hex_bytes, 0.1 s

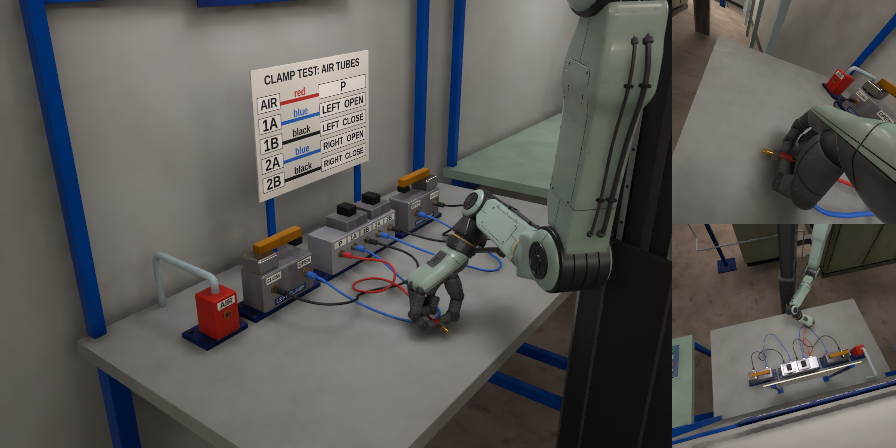R 188 686 1095, 4 99 -15, -96 0 -28, 0, tips 22 42 127, 27 68 129, 8 52 85, -13 49 76. Base. Camera 689, -1 38 92, 100 2 0

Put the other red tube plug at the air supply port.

85F84D76D800800800FFE8008008008008008008008017F4800800800800800800
